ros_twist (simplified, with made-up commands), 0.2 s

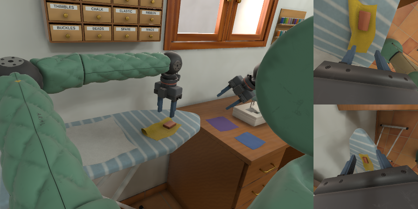R 594 -454 1002, 58 25 -78, -76 -17 -62, 60. L 665 -183 969, 1 0 -100, -96 -29 0, 56. Camera 30 278 1353, 76 -50 -41, -52 -85 7

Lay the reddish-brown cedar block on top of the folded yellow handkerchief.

right_twist: {linear: {x: 0.001, y: 0.001, z: 0.000}, angular: {x: 0.00, y: 0.00, z: 0.00}}
right_gripper: {position: 0.060}
left_twist: {linear: {x: -0.051, y: 0.075, z: 0.052}, angular: {x: 0.00, y: 0.00, z: 0.00}}
left_gripper: {position: 0.056}
